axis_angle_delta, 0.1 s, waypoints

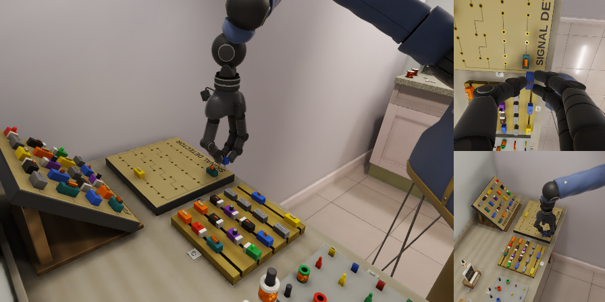R 708 -29 879, -1 0 -100, -69 -72 0, 9, tips 0 -15 175, 15 16 177, -15 16 178. Base. Camera 667 663 1261, 4 -88 -47, -99 -8 7

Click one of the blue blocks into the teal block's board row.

position: 9.6 -8.1 0.1; rotation: -0.20 -0.86 0.48 0.6; gripper: 0.0; thumb: 0.0 3.7 -2.2; index: 0.0 -3.1 -1.5; middle: 0.0 -3.2 -1.7
base: 0.0 0.0 0.0
